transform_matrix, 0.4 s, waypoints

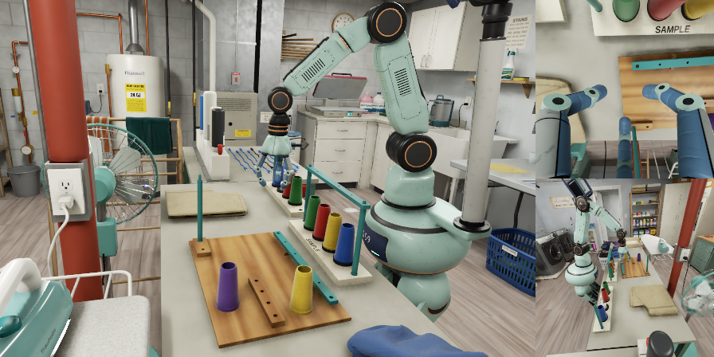R 374 -92 193, 0 -1 -100, 49 87 -1, 54, tips 0 -35 146, 30 17 146, -30 18 147. Base. Camera 683 919 525, -26 -92 -29, -97 25 5
matrix: -0.869 0.494 -0.002 0.374 0.494 0.869 -0.006 -0.092 -0.001 -0.006 -1.000 0.193; gripper: 0.054; thumb: 0.000 -0.035 0.146; index: 0.030 0.017 0.146; middle: -0.030 0.018 0.147
base: 0.000 0.000 0.000

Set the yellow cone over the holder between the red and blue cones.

matrix: -0.873 0.487 -0.006 0.407 0.487 0.873 -0.003 0.053 0.004 -0.005 -1.000 0.188; thumb: 0.000 -0.035 0.147; index: 0.031 0.018 0.147
